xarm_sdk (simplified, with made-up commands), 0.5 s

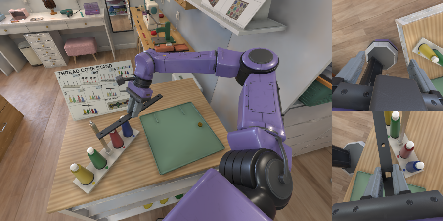R 497 -220 271, -3 50 -87, 100 5 0, 23. L 427 278 313, 0 0 -100, 56 -83 0, 94. Base. Camera 109 -53 723, 50 -45 -74, -67 -74 0
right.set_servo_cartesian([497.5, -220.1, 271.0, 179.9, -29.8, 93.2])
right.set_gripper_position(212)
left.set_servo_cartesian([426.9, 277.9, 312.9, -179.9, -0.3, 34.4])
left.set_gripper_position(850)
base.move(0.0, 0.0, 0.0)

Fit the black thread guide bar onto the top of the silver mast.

right.set_servo_cartesian([541.1, -100.6, 311.5, 179.7, -29.8, 105.4])
right.set_gripper_position(3)
left.set_servo_cartesian([427.0, 278.1, 312.8, -179.9, -0.2, 34.4])
